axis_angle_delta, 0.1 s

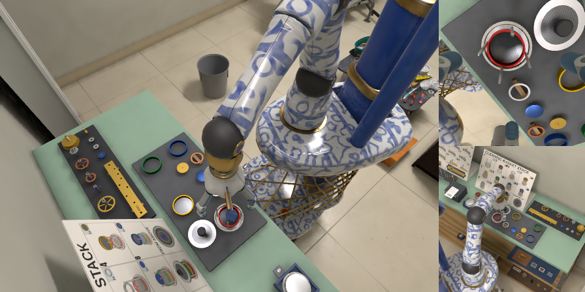R 414 253 103, 0 0 -100, 80 -60 0, 112, tips 0 -65 147, 55 32 147, -55 32 147. Camera 484 521 737, -13 -55 -83, -96 27 -3

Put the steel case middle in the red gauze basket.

position: 0.2 -1.2 0.0; rotation: -0.97 0.00 0.23 0.1; gripper: 9.6; thumb: 0.0 0.6 0.0; index: -0.9 -0.5 0.0; middle: 0.9 -0.5 0.0
